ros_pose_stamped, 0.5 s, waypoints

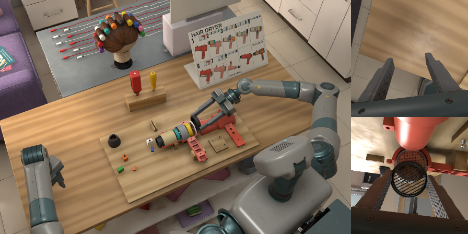R 590 -151 100, 16 87 -47, -98 18 1, 68. L 618 526 181, 0 0 -100, 35 -94 0, 63. Base. Camera -149 546 1502, 47 -36 -80, -61 -80 0
right_pose: {position: {x: 0.5903, y: -0.1507, z: 0.0998}, orientation: {x: -0.547, y: 0.660, z: 0.331, w: 0.394}}
right_gripper: {position: 0.0678}
left_pose: {position: {x: 0.6177, y: 0.5256, z: 0.1807}, orientation: {x: -0.984, y: -0.176, z: 0.001, w: 0.001}}
left_gripper: {position: 0.0628}
base: {forward: 0.0000, left: 0.0000, turn_left: 0.000}

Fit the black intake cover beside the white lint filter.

right_pose: {position: {x: 0.5899, y: -0.1502, z: 0.0900}, orientation: {x: -0.548, y: 0.660, z: 0.330, w: 0.394}}
right_gripper: {position: 0.0617}
left_pose: {position: {x: 0.6173, y: 0.5255, z: 0.1810}, orientation: {x: -0.984, y: -0.176, z: 0.001, w: 0.001}}
